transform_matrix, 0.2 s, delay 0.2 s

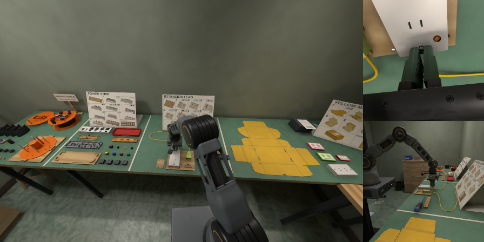R 540 174 49, 0 0 -100, 11 99 0, 6. Base. Camera 24 162 745, 75 -4 -66, -6 -100 0
matrix: -0.994 0.113 -0.004 0.540 0.113 0.994 -0.003 0.174 0.004 -0.004 -1.000 0.049; gripper: 0.006
base: 0.000 0.000 0.000

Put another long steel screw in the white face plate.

matrix: -0.994 0.113 -0.004 0.540 0.113 0.994 -0.003 0.175 0.004 -0.004 -1.000 0.047; gripper: 0.021
